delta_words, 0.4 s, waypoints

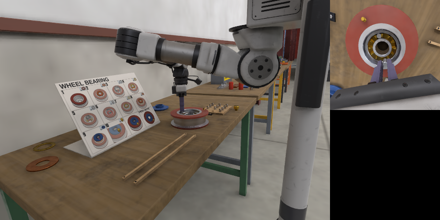R 68 244 936, -1 100 1, -8 1 -100, 13. Base. Camera 324, -2 25 97, 100 7 0

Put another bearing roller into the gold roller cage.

R right 1 down 3 away 1 tipaway 1 close 3 B500499500
